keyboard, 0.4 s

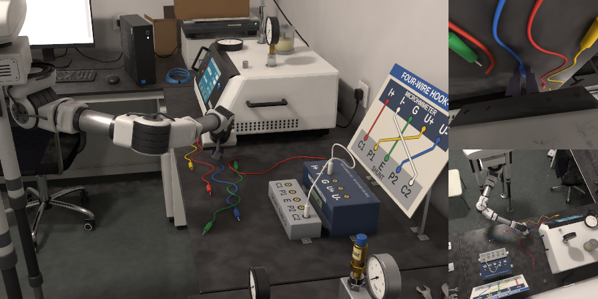R -31 788 1636, -9 83 56, -99 0 -16, 11. Camera 804, 0 42 91, 100 1 0

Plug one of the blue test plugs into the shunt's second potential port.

> a5 r64 s26 q2 l4 x11
